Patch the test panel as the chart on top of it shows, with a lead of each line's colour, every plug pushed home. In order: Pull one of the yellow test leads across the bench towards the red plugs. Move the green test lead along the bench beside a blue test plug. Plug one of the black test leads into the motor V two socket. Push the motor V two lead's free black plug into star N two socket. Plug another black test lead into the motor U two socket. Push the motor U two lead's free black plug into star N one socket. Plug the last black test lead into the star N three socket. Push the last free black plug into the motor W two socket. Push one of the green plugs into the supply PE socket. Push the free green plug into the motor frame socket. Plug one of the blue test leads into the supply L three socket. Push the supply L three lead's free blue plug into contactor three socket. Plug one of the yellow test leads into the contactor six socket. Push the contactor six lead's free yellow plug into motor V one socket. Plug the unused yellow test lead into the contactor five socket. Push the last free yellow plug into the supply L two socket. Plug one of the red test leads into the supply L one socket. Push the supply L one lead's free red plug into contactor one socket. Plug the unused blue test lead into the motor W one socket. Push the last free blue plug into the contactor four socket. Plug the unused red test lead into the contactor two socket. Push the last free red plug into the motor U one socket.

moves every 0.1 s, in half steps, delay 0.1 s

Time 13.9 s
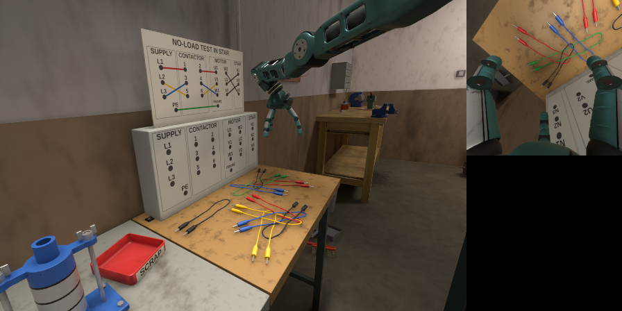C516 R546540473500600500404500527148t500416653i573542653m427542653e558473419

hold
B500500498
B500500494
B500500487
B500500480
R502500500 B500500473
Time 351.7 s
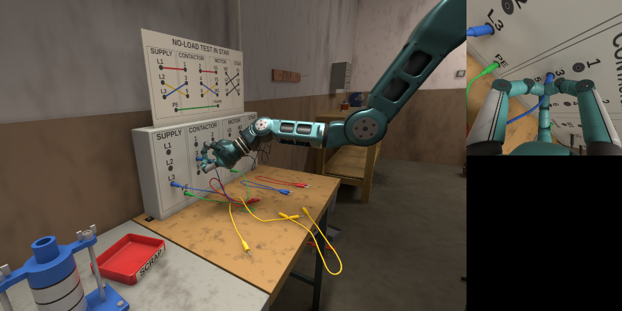C516 R473557433424534555537453580000t500493634i506503634m494504635e583524386

R511500491t500488502i512507503m488507502
R509500493t500496501i505503502m494503502
R513492492m499501500
R520482487498500498500
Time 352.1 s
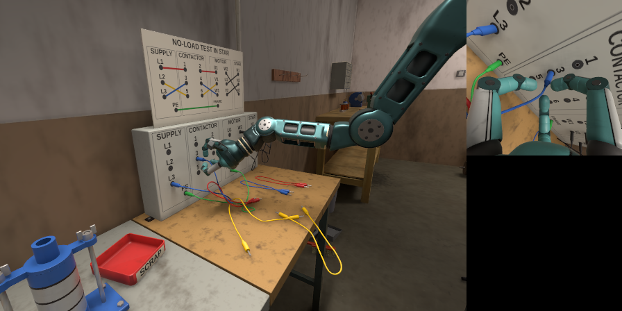C516 R475557431424534555537453580026t500478637i518511637m481511637e585525385

R525468479493500489500t500501500
R530460476487500480500
R534458476481500475500
R533460478479500473500
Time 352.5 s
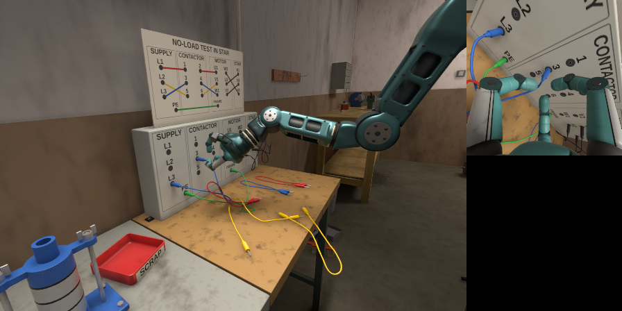C516 R481551426427545552532455583025t500479637i518510637m482510636e588527384

R531460478479500473500
R529462480481500475500
R520474487488500484500
hold
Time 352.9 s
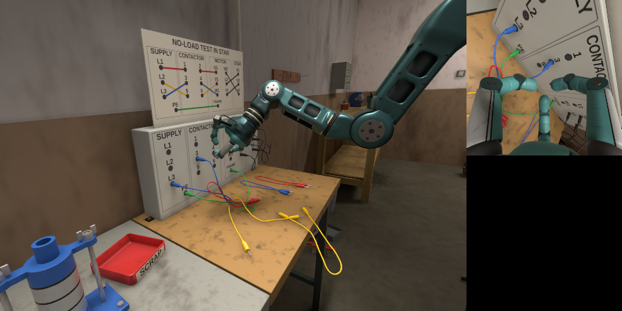C516 R487544422436562546525461588025t500479637i518510637m482510636e585525385

hold
hold
hold
R520488489500506498500
R546478476499512496500
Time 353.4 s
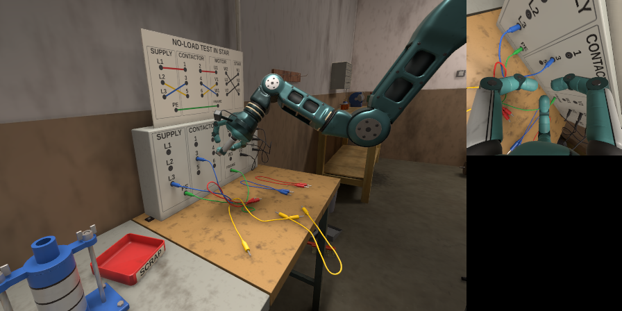C516 R488543422438564544524462589025t500479637i518510637m482510636e584525386

R580482464495524493500
R600494461491534491500
R612506461489540490500
R612514463489540490500
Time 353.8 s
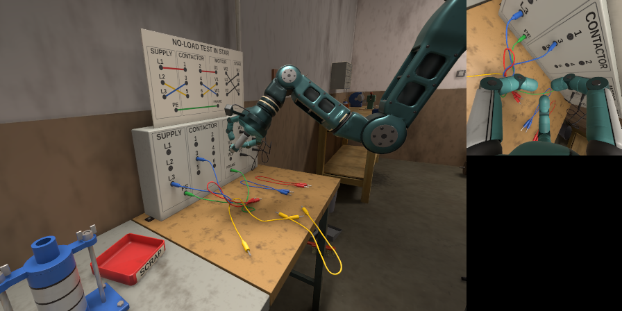C516 R503540416448569551536464586025t500479637i518510637m482510636e591529380

R612520465489540490500
R612524467487542490500
R612528467487542492500
R612530467487542494500
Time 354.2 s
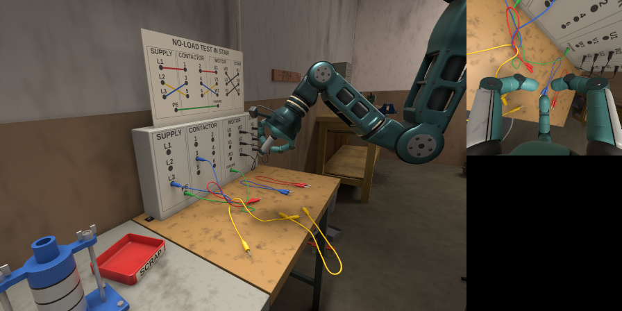C516 R526544408468576557557468575025t500479637i518510637m482510636e606533373

R607532468487544494500
R603536472485544494500
R580534479486536496500
R555530485490528499500
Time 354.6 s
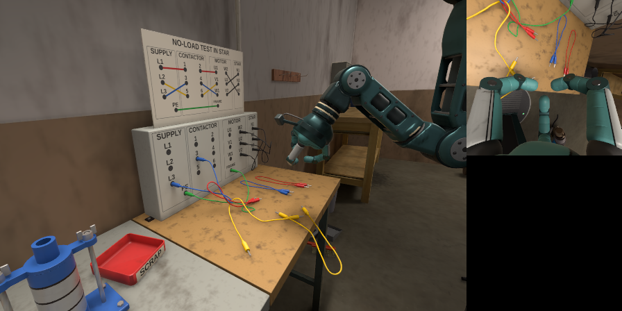C516 R549550402488582556577472558025t500479637i518510637m482510636e624534368

R527518492494516499500
hold
hold
hold
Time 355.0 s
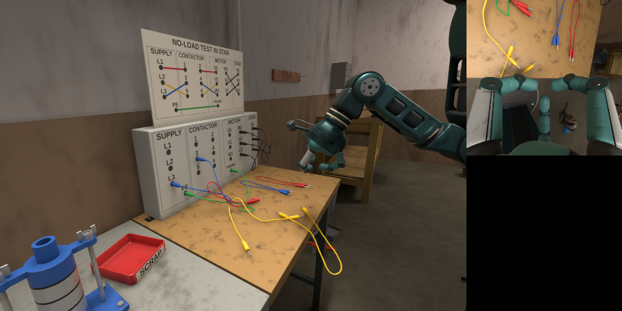C516 R557555400496585552583474549025t500479637i518510637m482510636e631533367

hold
hold
R500508500e500508500
R500520500e500520500
R500534500e500534500
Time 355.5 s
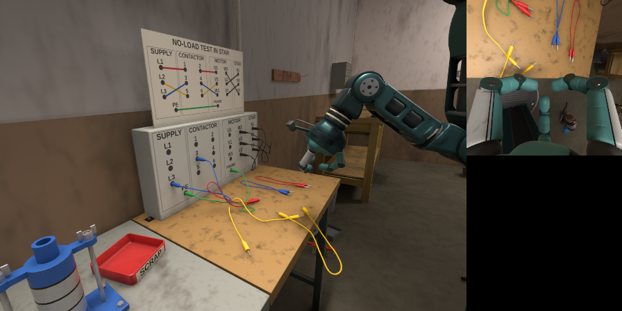C516 R557556400496585552583474549025t500479637i518510637m482510636e631534367

R500546500e504540501
R500554500e506542499
R500550500e504542499
R500544500e502542500
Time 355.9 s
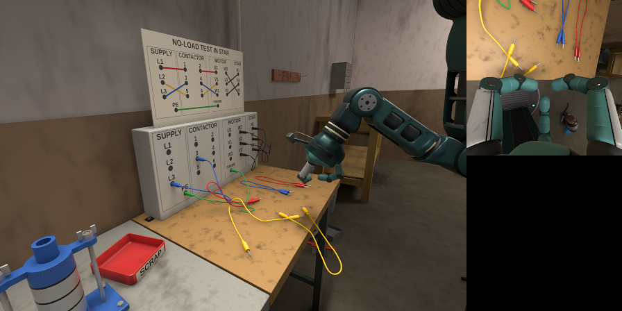C516 R557564400496585552583474549025t500479637i518510637m482510636e632541367

R500542500e500542500
R500542500e500542500
R500540500e500542500
R500540500e500542500
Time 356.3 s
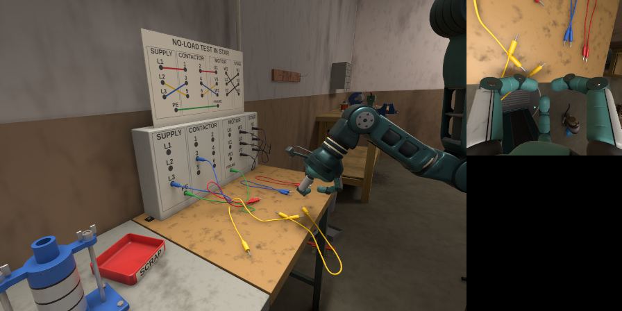C516 R557573400496585552583474549025t500479637i518510637m482510636e632549367

R500540500e500542500
R500540500e500542500
R500540500e500542500
R500538500e498544502
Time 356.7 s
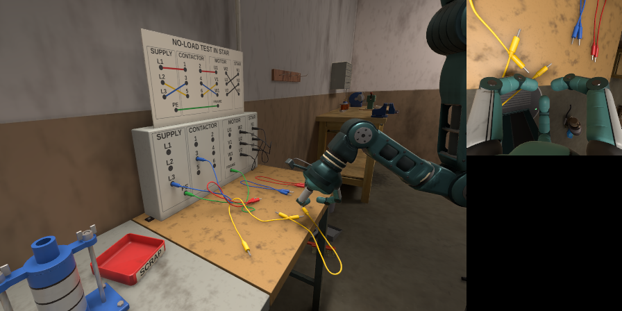C516 R557582400496585552583474549025t500479637i518510637m482510636e632558367

R500528500e492544501
R500514500e494528501
hold
hold
